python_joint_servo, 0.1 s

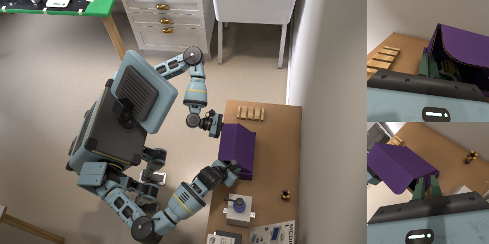R joints 146 40 -93 91 -75 57 0, 641 -109 195, 42 53 -74, 79 -61 1, 16. L joints 142 32 -115 125 -164 85 110, 611 118 112, 97 1 -24, 1 -100 -1, 2. Torso joints 263. Base. Camera 703 -642 1615, -20 45 -87, 97 19 -13
right.servo_j([2.543, 0.692, -1.625, 1.594, -1.308, 0.988, 0.005])
right.gripper.move(0.016)
left.servo_j([2.479, 0.552, -2.004, 2.175, -2.868, 1.486, 1.918])
left.gripper.move(0.002)
torso.move(0.263)
base.move(0.000, 0.000, 0.000)

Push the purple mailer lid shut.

right.servo_j([2.489, 0.517, -1.573, 1.296, -1.176, 1.133, -0.308])
left.servo_j([2.481, 0.552, -2.003, 2.171, -2.854, 1.479, 1.911])
left.gripper.move(0.001)
